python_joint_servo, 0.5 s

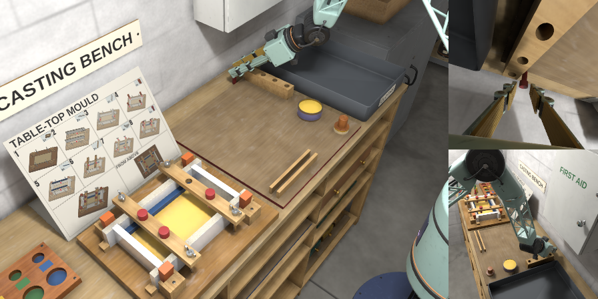R joints 16 46 114 127 37 -160, 946 -100 73, 73 29 -62, -37 93 0, 39. Torso joints 131. Camera 85 977 996, 47 -54 -70, -76 -65 0
arm.servo_j([0.287, 0.798, 1.997, 2.225, 0.652, -2.789])
arm.gripper.move(0.039)
torso.move(0.131)

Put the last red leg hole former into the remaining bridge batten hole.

arm.gripper.move(0.018)
